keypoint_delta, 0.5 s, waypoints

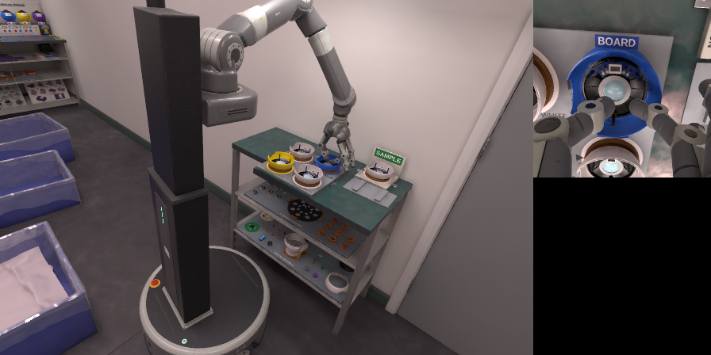R 344 602 1175, 0 100 0, 75 0 -66, 16, tips 0 -21 175, 30 97 176, 0 19 178, -30 97 175. Base. Camera 674, 5 53 85, 100 -9 0

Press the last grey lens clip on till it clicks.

R514425338500499500500499500t500500500i500500500m500500499r500499500 B500500500
